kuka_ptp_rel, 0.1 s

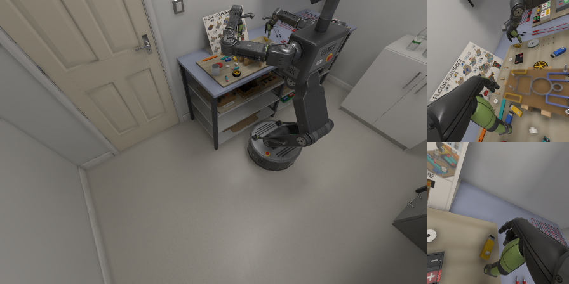R joints 67 31 -53 53 35 -69 43, 694 -345 895, -1 0 -100, 90 -44 -1, 54, tips 15 -1 124, 15 94 125, 6 44 74, -10 40 66, -22 39 59. L joints 91 37 -76 87 88 -67 4, 566 104 1046, -1 0 -100, -69 72 1, 85, tips 15 3 125, 24 -96 126, 7 -96 125, -10 -40 66, -22 -39 60. Torso joints 407. Base. Camera -521 1021 1696, 49 -28 -83, -55 -84 -4

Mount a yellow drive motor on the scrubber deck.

R: PTP_REL {A1 0.05, A2 -0.18, A3 -0.06, A4 -0.28, A5 -0.11, A6 0.07, A7 0.12}
R: GRIP(54.1)
L: GRIP(84.7)
